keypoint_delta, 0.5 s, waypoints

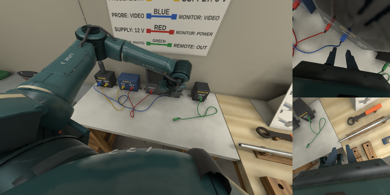R 393 208 101, 15 94 31, 90 0 -44, 29. L 106 365 380, -6 90 43, 99 -1 16, 30. Base. Head 26 46. Camera 1298, 0 72 70, 100 0 0

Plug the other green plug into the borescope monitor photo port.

R500500500 L548495474430501499457501445 B500500500
